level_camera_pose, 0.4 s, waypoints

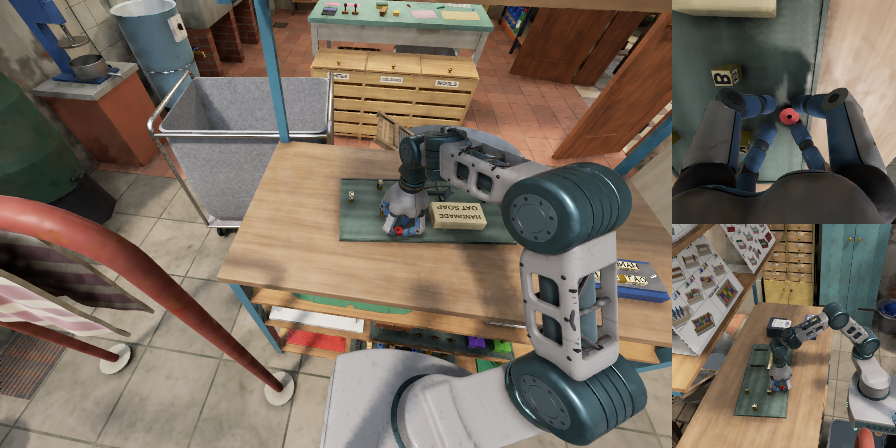R 179 622 473, 0 100 0, -72 0 -70, 34, tips 0 -27 157, 27 0 157, 0 26 158, -26 0 158. Base. Camera 650, 0 79 61, 100 0 0
R545655368500600500428500430034t500500500i500500500m500500500r500500500 B500500500

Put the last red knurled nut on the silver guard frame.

R545656367500600500428500430034i501500500r499500500
